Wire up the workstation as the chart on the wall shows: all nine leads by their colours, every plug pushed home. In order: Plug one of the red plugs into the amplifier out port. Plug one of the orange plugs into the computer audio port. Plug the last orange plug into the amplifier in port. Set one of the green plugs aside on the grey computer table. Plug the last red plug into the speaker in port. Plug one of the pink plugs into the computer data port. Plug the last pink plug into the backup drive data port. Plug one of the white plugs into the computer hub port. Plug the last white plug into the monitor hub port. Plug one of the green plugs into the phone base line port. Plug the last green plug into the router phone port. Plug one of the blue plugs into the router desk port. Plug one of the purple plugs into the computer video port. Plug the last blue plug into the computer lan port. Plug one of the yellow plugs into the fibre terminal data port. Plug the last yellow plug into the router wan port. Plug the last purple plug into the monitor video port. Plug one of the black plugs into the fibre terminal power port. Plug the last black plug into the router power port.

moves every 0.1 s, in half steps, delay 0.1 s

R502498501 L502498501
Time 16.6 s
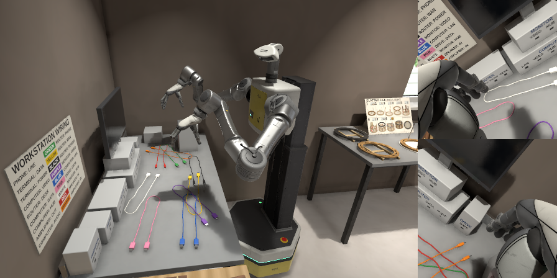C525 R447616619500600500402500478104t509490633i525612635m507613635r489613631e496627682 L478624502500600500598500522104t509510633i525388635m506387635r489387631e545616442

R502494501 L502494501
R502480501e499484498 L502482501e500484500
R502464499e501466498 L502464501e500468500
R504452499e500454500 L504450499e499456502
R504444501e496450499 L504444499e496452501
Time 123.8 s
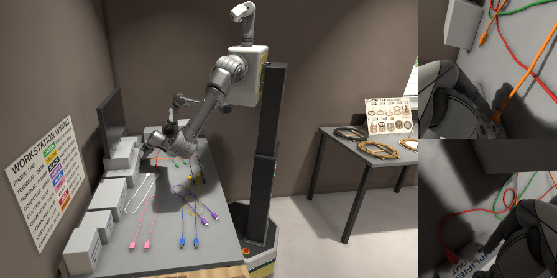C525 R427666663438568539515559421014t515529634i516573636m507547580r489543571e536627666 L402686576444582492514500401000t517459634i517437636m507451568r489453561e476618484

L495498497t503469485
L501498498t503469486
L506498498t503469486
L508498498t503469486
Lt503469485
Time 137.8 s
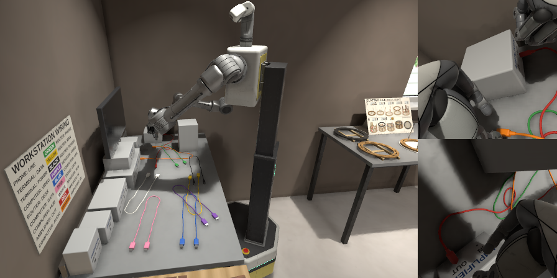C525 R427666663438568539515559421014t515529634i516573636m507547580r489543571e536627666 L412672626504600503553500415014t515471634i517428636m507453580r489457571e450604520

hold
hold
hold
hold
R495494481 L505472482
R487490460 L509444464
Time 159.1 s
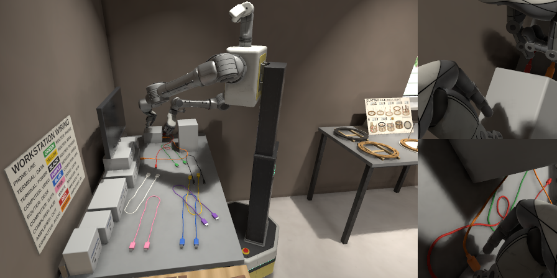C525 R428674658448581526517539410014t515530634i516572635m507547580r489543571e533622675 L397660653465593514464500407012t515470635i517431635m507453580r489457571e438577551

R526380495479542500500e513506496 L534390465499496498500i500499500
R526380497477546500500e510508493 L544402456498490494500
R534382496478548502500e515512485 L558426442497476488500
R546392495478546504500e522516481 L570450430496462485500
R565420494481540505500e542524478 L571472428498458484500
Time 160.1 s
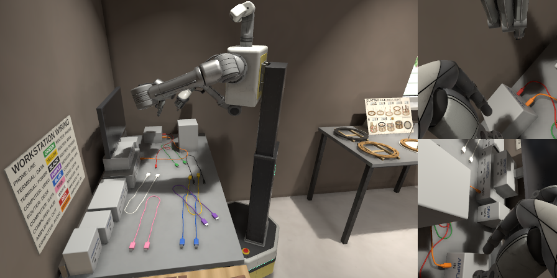C525 R454630657460587528454507411014t515530634i516572635m507547580r489543571e554631668 L423630627476597500503501400013t515470635i517429635m507453580r489457571e432573514

hold
hold
hold
R503498497
R505500496 L503498497
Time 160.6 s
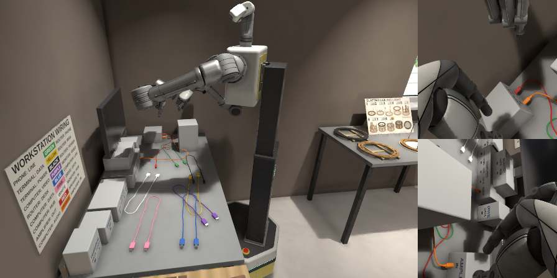C525 R455631657461588528453507412014t515530634i516572635m507547580r489543571e555631667 L424631626477597499504500400013t515470635i517429635m507453580r489457571e432573513

R505500496
hold
hold
L503498497 B500500501
B497501508
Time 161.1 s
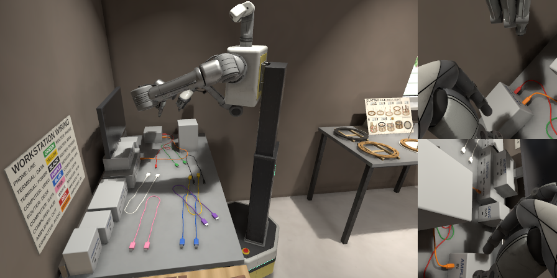C525 R456631656461588528453507412014t515530634i516572635m507547580r489543571e556632667 L424631625477597499505500400013t515470635i517429635m507453580r489457571e432573513

B492502521
B486503536
B481503550
B477504560
L504498497 B474505567
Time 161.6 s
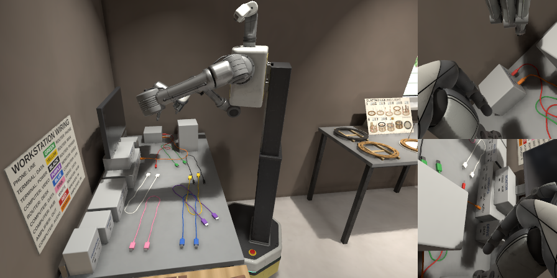C525 R451631639457588522465507407014t515530634i516572635m507547580r489543571e551632663 L424631604477597496517500401013t515470635i517429635m507453580r489457571e443573497

B472505570
B472504571
B474504568
B477504561
B481503550
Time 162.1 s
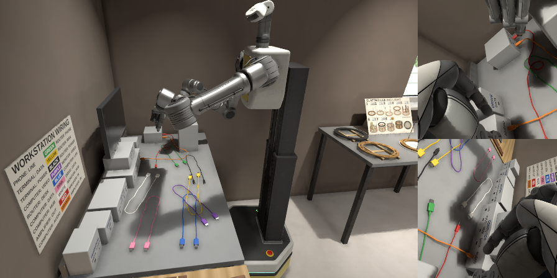C525 R451631601453588511490507401014t515530634i516572635m507547580r489543571e540632650 L433630560479597490542500409013t515470635i517429635m507453580r489457571e479573462

B486503538
B492502523
B497501509
hold
hold
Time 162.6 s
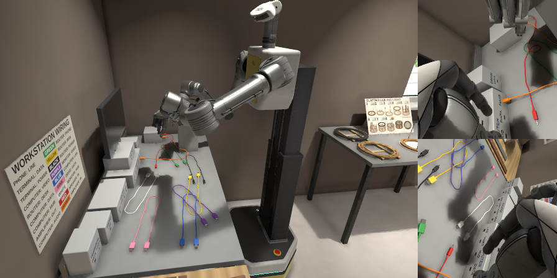C525 R452631587452588506499507400014t515530634i516572635m507547580r489543571e536632643 L439631545480597488551500414013t515470635i517429635m507453580r489457571e498574450

hold
hold
hold
hold
hold
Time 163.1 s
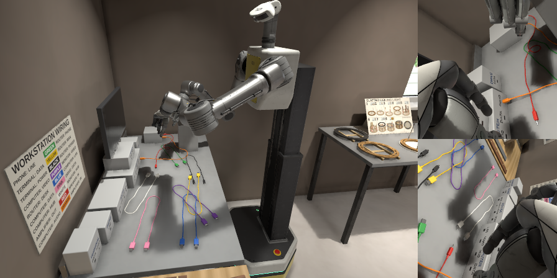C525 R452631587452588506499507400014t515530634i516572635m507547580r489543571e536632643 L439630545480597488550500414013t515470635i517429635m507453580r489457571e498573450

R499498512 L516494520500486500500t500502499i500498500
R498498528 L533492540500472498500t500504499i500496500
R497498542 L544502552500460498500
R498498551 L546516555500452498500t500502500
R495498552e506492528 L537534547502448498500
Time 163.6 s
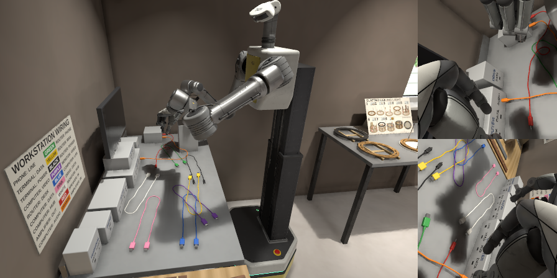C525 R451631594452588506499507400014t515530634i516572635m507547580r489543571e537631647 L445631553485598485569500428018t515474634i517426635m507453580r489457571e497581456

R494498550e507492526 L528548534502446500500
R494498548e506490528 L520556523502446500500
R496498550e506488528 L517558518502446500500
R496498550 L513558515502446500500
R496500550 L512558513502448500500
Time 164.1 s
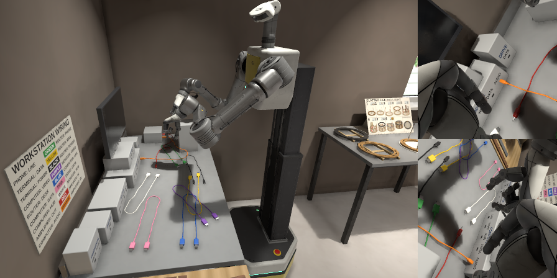C525 R449631608452588506500507400014t515530634i516572635m507547580r489543571e539628655 L451645561494598482595500470018t515474634i517425635m507453580r489457571e502599475

R496500550 L511560508502448500500e525544565
R496498550 L509562508502446500500e527540565
R496496548 L509564508502446500500e531538568
R496496548 L511566508502448502500e532534570
R496498546 L511566508502452502500e531528566
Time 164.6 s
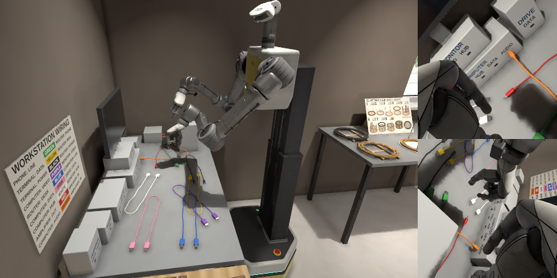C525 R447631622452588506500507400014t515530634i516572635m507547580r489543571e542624663 L453662564504599485598499520018t515474634i517425635m507453580r489457571e510612493

R496498540 L511564506502456502500e528522561
R498498530 L509556506502466502500e514508548
R499498522 L507544504502476502500e501496535
R499498512 L504524501502486500500e496494520
hold
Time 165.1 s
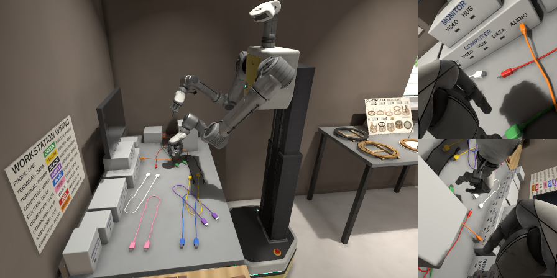C525 R446631632452588506499507400014t515530634i516572635m507547580r489543571e543622668 L455677566507599488586500550018t515474634i517425635m507453580r489457571e515616506

L502498498500500500500
hold
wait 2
L500498498
R501498496 L498498498
hold
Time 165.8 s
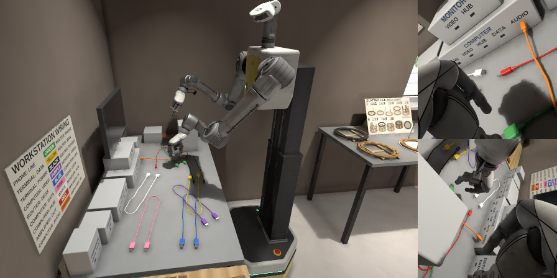C525 R446631632452588506499507400014t515530634i516572635m507547580r489543571e543622668 L455677566507599488586500551018t515474634i517425635m507453580r489457571e515616507

hold
hold
L507524497e490492498
L511548496500502502500e484486499
L509552496e483486503
L503542496e486486507
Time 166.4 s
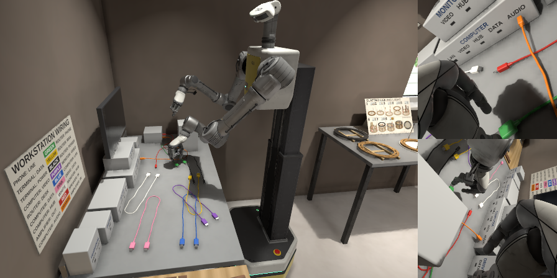C525 R446631632452588506499507400014t515530634i516572635m507547580r489543571e543622668 L456684566506599487586501550018t515474634i517425635m507453580r489457571e512614507

L502530498e490490508
L502518498e492492509
L502510498
R502496498
hold
